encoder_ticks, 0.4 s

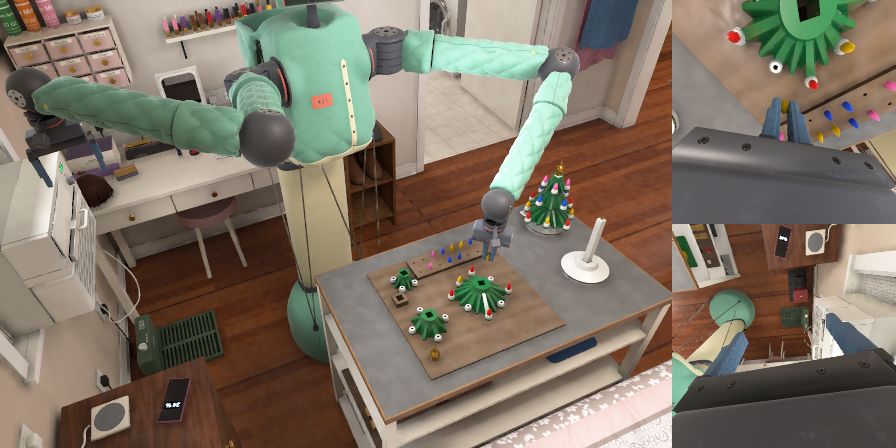R joints 103 10 68 118 69 101 48, 291 -751 1393, 0 0 -100, 0 -100 0, 110. L joints 87 50 -117 113 75 -63 14, 659 241 884, 0 0 -100, -79 -61 1, 11. Torso joints 817. Base. Camera 1425 -605 1977, -70 31 -65, 47 88 -9
3221,2158,2822,3394,2836,3196,2589,110,3034,2616,715,3330,2904,1326,2209,11,817,0,0,2048

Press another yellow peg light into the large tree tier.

3221,2159,2822,3394,2835,3196,2588,110,3036,2572,715,3271,2932,1337,2093,0,817,0,0,2048
